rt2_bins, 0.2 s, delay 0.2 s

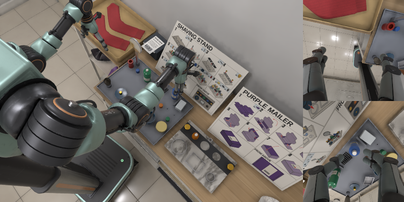R 562 -239 131, 0 0 -100, -81 -59 0, 46, tips 0 -32 145, 12 31 146, -12 31 146. L 491 231 189, 0 0 -100, 0 -100 0, 126, tips 0 75 145, 12 -74 147, -12 -74 147. Base. Camera 94 -440 1032, 33 25 -91, 61 -79 0

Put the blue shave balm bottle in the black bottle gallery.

0 127 128 116 128 128 128 160 128 128 128 128 128 128 128 128 128 128 128 128 128 128 128 0 128 128 128 128 128 128 128 128 128 128 128 128
